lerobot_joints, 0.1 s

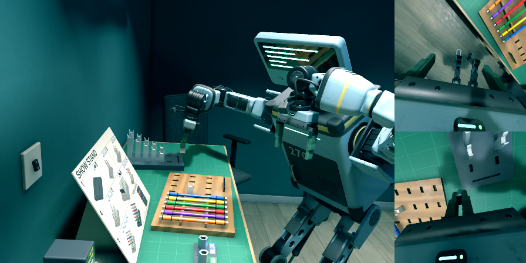R joints 139 84 -100 125 -96 91 -111, 424 -426 124, 19 -11 -98, -49 -87 0, 9. L joints 153 42 -88 114 122 -101 76, 398 169 290, 0 0 -100, 0 -100 0, 110. Torso joints 352. Base. Camera 1175 856 601, -52 -81 -27, -85 52 6
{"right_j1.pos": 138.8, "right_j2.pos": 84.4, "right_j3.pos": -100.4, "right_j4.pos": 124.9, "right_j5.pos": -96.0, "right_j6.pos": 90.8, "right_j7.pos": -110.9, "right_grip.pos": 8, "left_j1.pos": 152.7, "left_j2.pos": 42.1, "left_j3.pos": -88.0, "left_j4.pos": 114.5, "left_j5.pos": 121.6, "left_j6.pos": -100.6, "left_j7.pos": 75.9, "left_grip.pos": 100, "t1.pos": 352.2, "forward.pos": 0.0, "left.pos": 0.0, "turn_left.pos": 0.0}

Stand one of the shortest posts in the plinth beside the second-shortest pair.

{"right_j1.pos": 137.0, "right_j2.pos": 89.8, "right_j3.pos": -99.3, "right_j4.pos": 119.7, "right_j5.pos": -97.1, "right_j6.pos": 89.4, "right_j7.pos": -122.3, "right_grip.pos": 0, "left_j1.pos": 152.7, "left_j2.pos": 42.1, "left_j3.pos": -88.0, "left_j4.pos": 114.4, "left_j5.pos": 121.6, "left_j6.pos": -100.6, "left_j7.pos": 75.9, "left_grip.pos": 100, "t1.pos": 352.2, "forward.pos": 0.1, "left.pos": 0.0, "turn_left.pos": 0.0}
